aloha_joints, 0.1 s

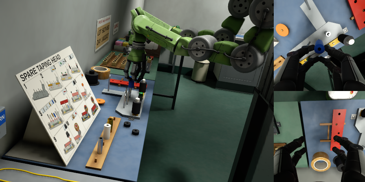R joints 17 15 54 40 126 140 18, 571 -352 129, -1 0 -100, 0 100 0, 77, tips 18 -46 147, 18 47 147, -18 46 147, -18 -46 147. L joints -30 10 67 26 135 129 -144, 520 -56 115, -1 -1 -100, -61 -79 1, 20, tips 19 17 146, 18 -18 146, -18 -6 146, -18 5 146. Torso joints 781. Base. Camera 416 1180 525, 7 -93 -35, -98 -12 13
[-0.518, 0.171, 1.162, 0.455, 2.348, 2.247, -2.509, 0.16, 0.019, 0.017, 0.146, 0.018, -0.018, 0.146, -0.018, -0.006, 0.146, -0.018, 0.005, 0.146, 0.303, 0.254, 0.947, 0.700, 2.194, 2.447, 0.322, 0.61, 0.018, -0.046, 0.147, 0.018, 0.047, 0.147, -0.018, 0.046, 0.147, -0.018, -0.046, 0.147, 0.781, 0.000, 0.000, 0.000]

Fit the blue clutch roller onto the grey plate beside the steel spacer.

[-0.519, 0.166, 1.141, 0.468, 2.362, 2.225, -2.494, 0.04, 0.019, 0.006, 0.142, 0.018, -0.001, 0.140, -0.018, 0.009, 0.139, -0.018, -0.008, 0.138, 0.303, 0.254, 0.946, 0.700, 2.194, 2.447, 0.322, 0.61, 0.018, -0.046, 0.147, 0.018, 0.047, 0.146, -0.018, 0.046, 0.147, -0.018, -0.046, 0.147, 0.781, 0.000, 0.000, 0.000]
